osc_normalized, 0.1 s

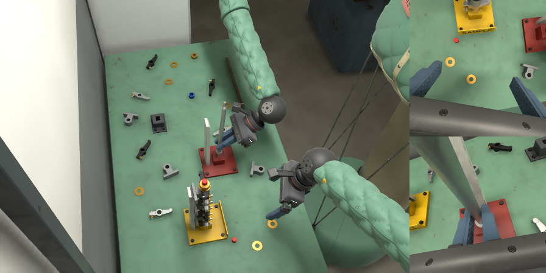R 655 -7 858, 78 4 -62, 0 -100 -6, 13. L 565 250 942, 40 -15 -91, -35 -94 0, 110. Base. Camera 856 728 1981, -12 -56 -82, -98 20 0

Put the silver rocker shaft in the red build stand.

[0.010, 0.006, -0.008, -0.017, 0.013, -0.001, 1.00, 0.000, 0.000, 0.000, 0.000, 0.000, 0.000, -1.00, 0.000, 0.000, 0.000]
